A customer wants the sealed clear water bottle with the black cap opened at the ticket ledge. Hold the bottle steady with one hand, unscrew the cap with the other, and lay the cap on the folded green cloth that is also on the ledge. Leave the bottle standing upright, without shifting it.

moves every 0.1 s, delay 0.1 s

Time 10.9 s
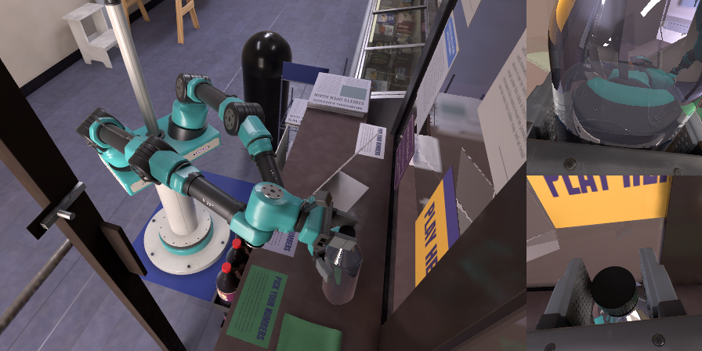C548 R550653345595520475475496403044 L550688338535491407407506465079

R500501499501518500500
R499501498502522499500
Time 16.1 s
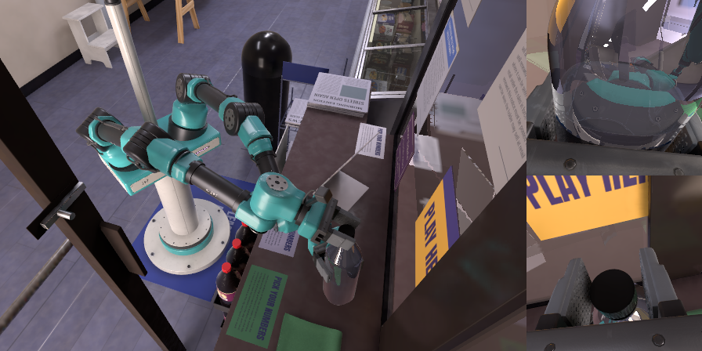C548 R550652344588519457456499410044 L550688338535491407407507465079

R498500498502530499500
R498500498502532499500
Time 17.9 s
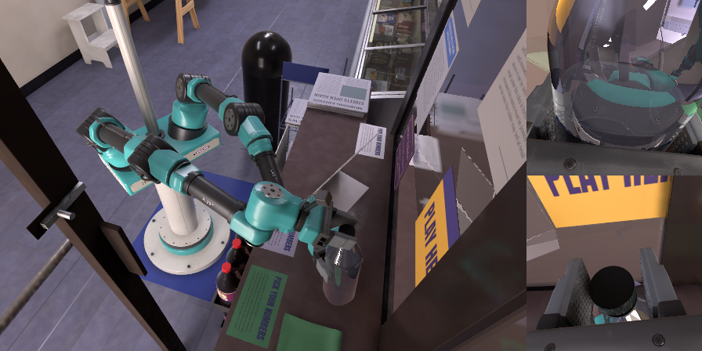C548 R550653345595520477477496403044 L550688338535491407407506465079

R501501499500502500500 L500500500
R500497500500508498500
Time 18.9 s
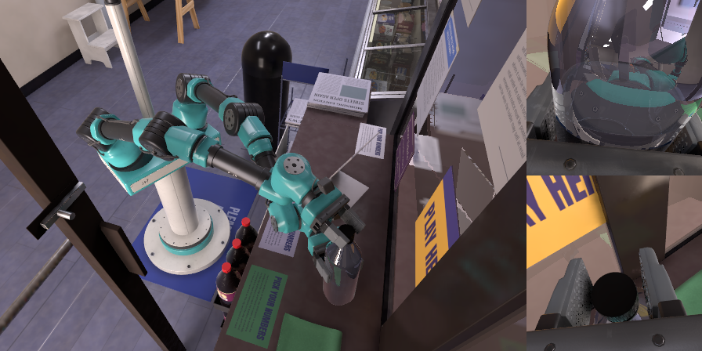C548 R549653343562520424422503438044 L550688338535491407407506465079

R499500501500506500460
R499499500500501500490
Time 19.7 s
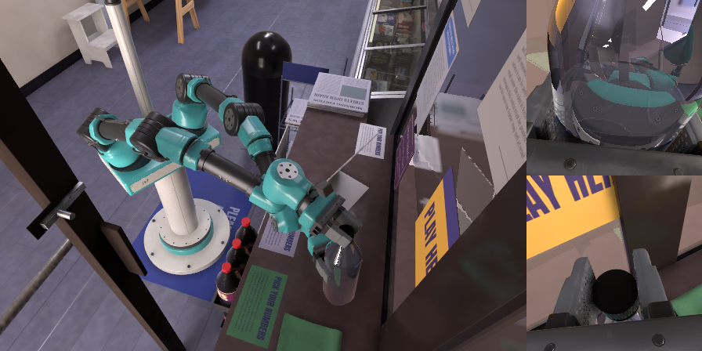C548 R549653344579519441440500420034 L550688338535491407407507465079

R501500504498472501500
R501499503499478501500
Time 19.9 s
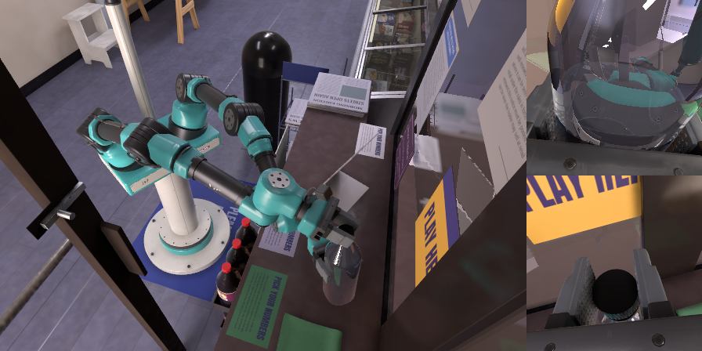C548 R550653344589520459459497409034 L550688338535491407407507465079

R501500502499484501510
hold
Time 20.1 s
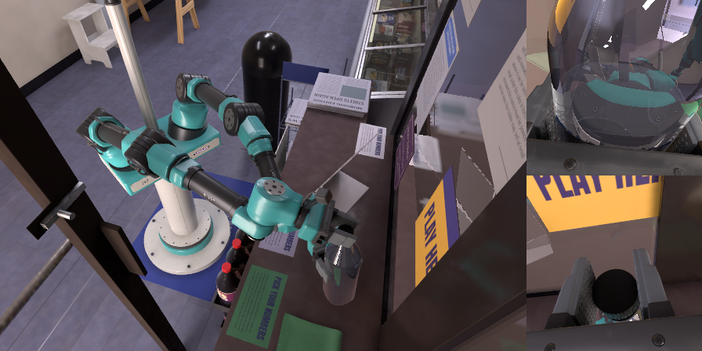C548 R550653345594520472472495404035 L550688338535492407407508465079

hold
R500500500
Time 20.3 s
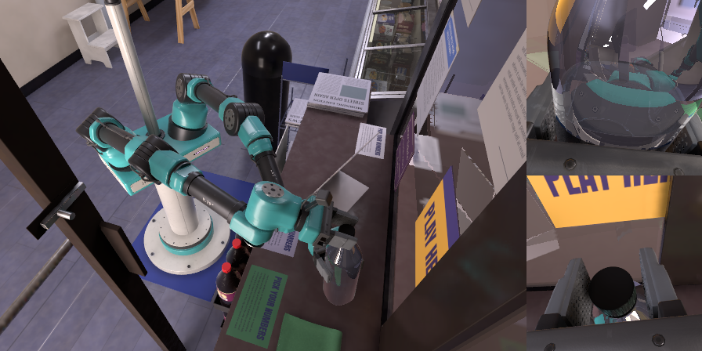C548 R550653345595520476476496403044 L550688338535491407407506465079

R500500500500501499500 L500500500
R500499499501508499500
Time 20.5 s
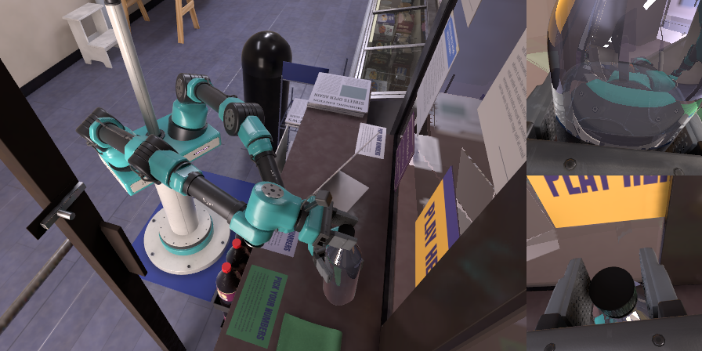C548 R550653345595520476476496403044 L550688338535491407407507465079

R500500498502515499500
R500500498502519499500
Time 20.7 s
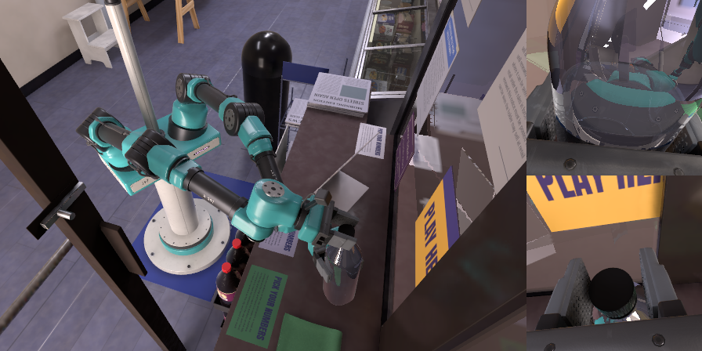C548 R550653345593519469469497405044 L550688338535491407407506465079

R499500498502524499500
R498500497502528498500
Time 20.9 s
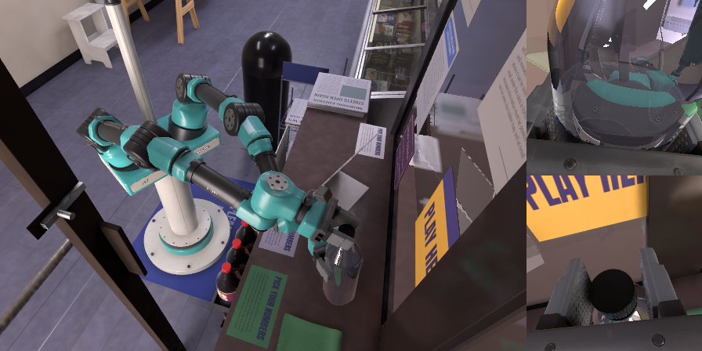C548 R550653344587519455455499411044 L551688338535491407407506465079

R498499498502530498500
R498500497502532499500
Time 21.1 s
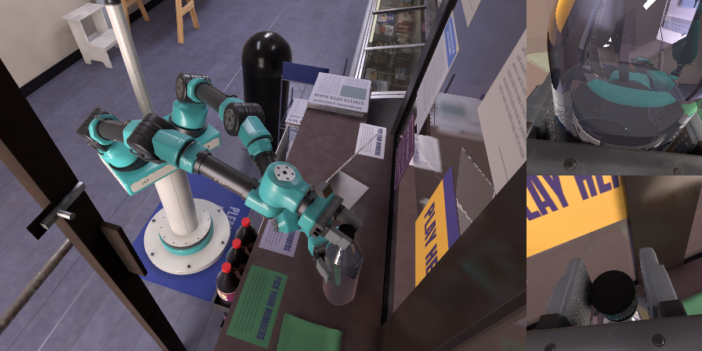C548 R549653343576519438437501422044 L551688338535491407407506465079

R498501499502528499460
R499503501502516500460
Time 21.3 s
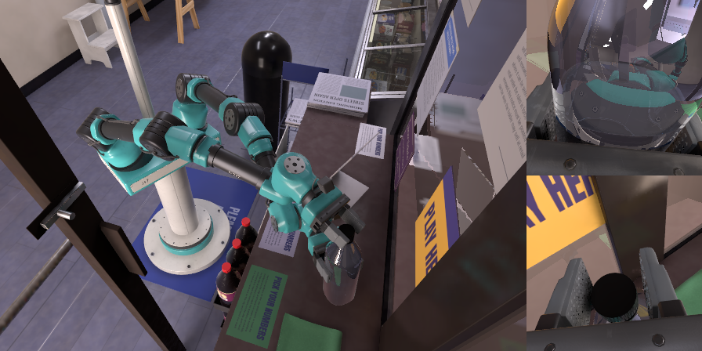C548 R549653343558520421419504442044 L551688338535491407407506465079

R499500500501505500460
hold
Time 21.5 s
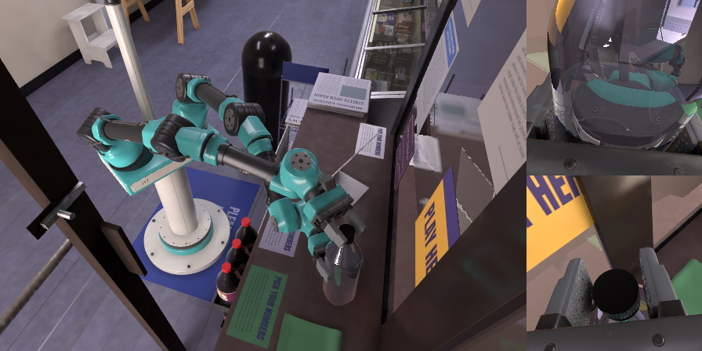C548 R548653343554521419416504445044 L550688338535491407407507465079

R500500500 L499500500
R500500500499500500463
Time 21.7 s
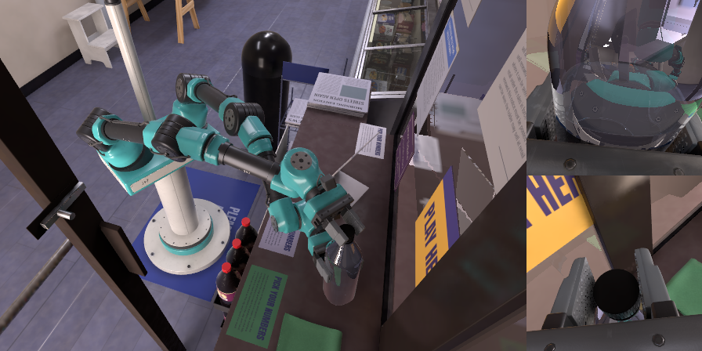C548 R548653343554521418416504446035 L551688338535491407407506465079

hold
hold
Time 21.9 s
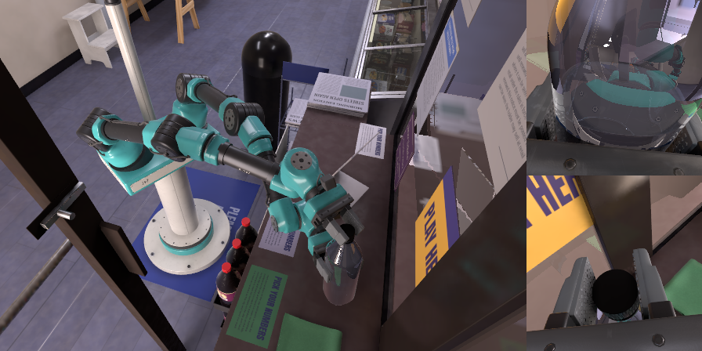C548 R548653343554520418416504446034 L551688338535491407407506465079

R501500500500496500500
R502499501499485500500 L499500500
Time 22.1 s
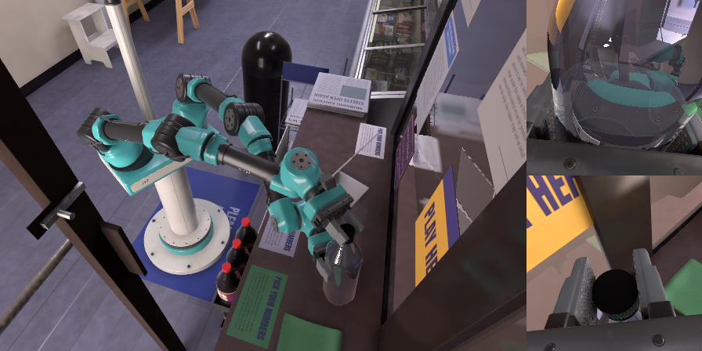C548 R548653343555520419417504445034 L551688338535491407407506465079

R502499502498476501500
R503500503497471501500
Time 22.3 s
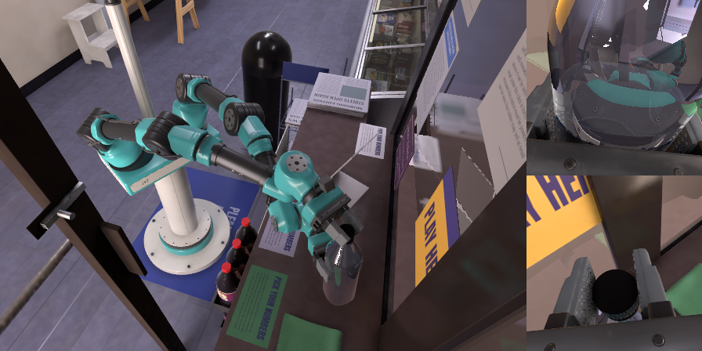C548 R549653343565520427425503434034 L550688338535491407407507465079

R503500504497470501500 L500500500
R502500503498470502500
